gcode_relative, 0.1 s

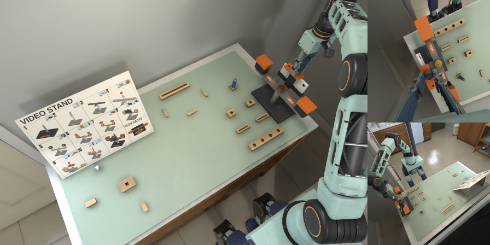R 476 -369 237, 0 3 -100, 17 99 2, 25. Base. Camera 169 357 987, 40 -25 -88, -52 -85 0

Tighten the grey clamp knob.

G91 G1 X0.0 Y0.0 Z0.0 A0.0 B0.0 C0.0 S34.7
